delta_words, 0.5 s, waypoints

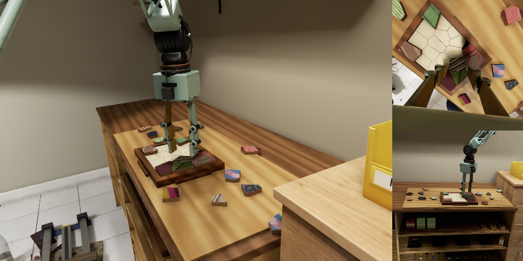R -68 342 822, 0 100 0, 88 0 -48, 68. Base. Camera 1230, -2 33 94, 100 7 0

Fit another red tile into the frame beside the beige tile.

R right 0 B500542500
